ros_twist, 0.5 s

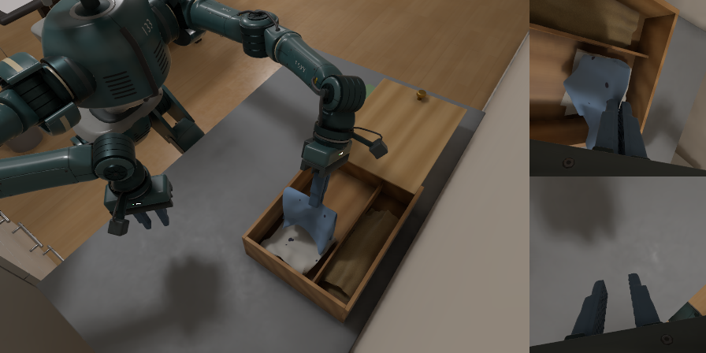R 408 -239 117, 0 1 -100, -67 -75 0, 26. L 656 -24 154, 12 -48 -87, 1 -87 49, 3. Base. Camera 833 -355 739, -40 43 -80, 79 62 -6

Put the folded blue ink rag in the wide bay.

right_twist: {linear: {x: 0.000, y: 0.000, z: 0.000}, angular: {x: 0.00, y: 0.00, z: 0.00}}
right_gripper: {position: 0.026}
left_twist: {linear: {x: -0.001, y: 0.043, z: -0.033}, angular: {x: 0.09, y: 0.01, z: 0.00}}
left_gripper: {position: 0.006}
cmd_vel: {linear: {x: 0.000, y: 0.000}, angular: {z: 0.000}}
